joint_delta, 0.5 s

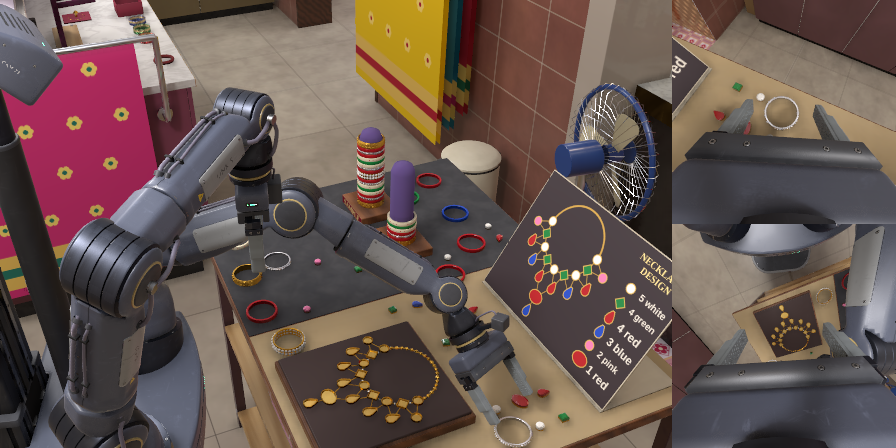R joints -35 18 24 81 -18 99 59, 309 9 402, 0 0 -100, 0 100 0, 110. L joints -15 75 -3 49 29 30 114, 727 -87 67, 42 -58 -69, -81 -59 0, 87. Torso joints 522. Base. Camera 340 -945 1093, 8 82 -57, 99 -12 -2

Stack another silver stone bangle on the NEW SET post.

L511582501418502504494479 B500500500
